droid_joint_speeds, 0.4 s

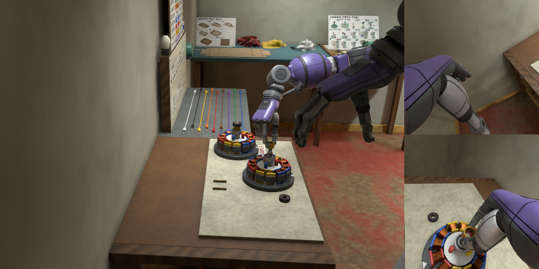R joints 43 68 -44 86 108 -59 -41, 421 -323 146, -16 19 -97, 71 70 2, 11, tips 15 28 124, 15 62 126, 7 45 63, -10 43 56. L joints 88 65 -50 124 71 -96 51, 420 242 415, 0 0 -100, -100 0 0, 96, tips 15 12 123, 21 -106 124, 4 -106 125, -13 -107 122. Torso joints 531. Base. Camera 645 870 684, 0 -92 -39, -100 0 1

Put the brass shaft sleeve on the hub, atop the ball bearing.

[-0.04, -0.04, -0.01, -0.04, -0.01, 0.03, -0.05, 1.00, 0.000, 0.000, 0.000, 0.000, 0.000, 0.000, 0.000, 0.000, 0.000, 0.000, 0.000, 0.000, 0.00, 0.00, 0.00, 0.00, 0.00, 0.00, 0.00, 0.00, 0.000, 0.000, 0.000, 0.000, 0.000, 0.000, 0.000, 0.000, 0.000, 0.000, 0.000, 0.000, 0.000, 0.000, 0.000, 0.000]
